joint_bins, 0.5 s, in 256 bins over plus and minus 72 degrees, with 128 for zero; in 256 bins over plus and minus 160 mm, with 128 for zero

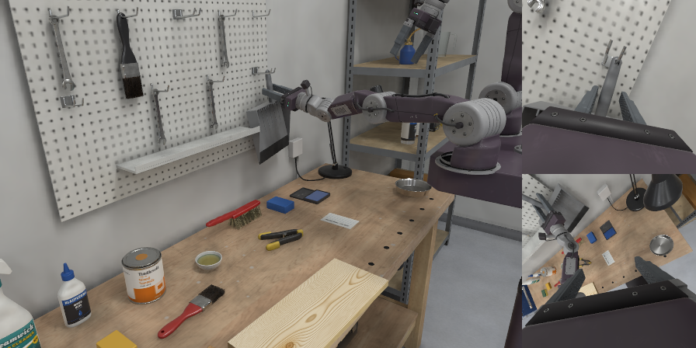R joints 12 -12 93 15 79 -172, 377 -191 597, 39 17 -91, -29 -91 -29, 110. L joints -20 85 23 -145 36 -24, 823 9 476, 98 1 21, -3 -99 17, 48. Torso joints 889. Camera -130 1231 710, 60 -72 -35, -78 -63 -3

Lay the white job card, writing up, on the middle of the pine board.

128 128 128 128 128 128 255 126 101 180 121 142 141 125 128
